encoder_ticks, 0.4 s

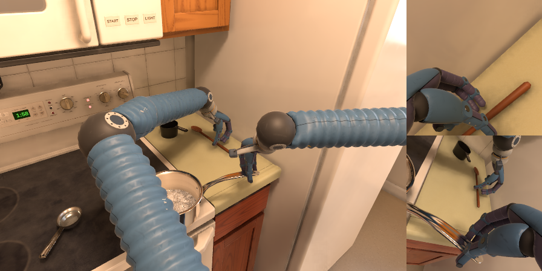R joints 122 4 -89 103 -104 84 -96, 582 271 122, 0 -3 -100, 96 30 0, 20, tips 14 27 145, 23 62 142, 6 63 142, -10 61 137. L joints -49 137 45 76 137 -46 -32, 905 389 25, -3 3 -100, -73 68 4, 34, tips 15 -14 144, 24 -63 142, 6 -63 142, -9 -32 70. Torso joints 235. Camera -32 323 631, 84 12 -53, 15 -99 1
3431,2098,1031,3223,863,2999,955,20,14,27,145,23,62,142,6,63,142,-10,61,137,1496,3605,2557,2908,3603,1525,1680,34,15,-14,144,24,-63,142,6,-63,142,-9,-32,70,235

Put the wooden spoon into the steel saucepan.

3431,2097,1031,3223,862,2999,956,6,16,43,145,21,52,139,6,58,140,-10,59,137,1500,3615,2549,2906,3599,1511,1690,27,15,-20,144,24,-63,142,6,-63,142,-9,-32,70,235
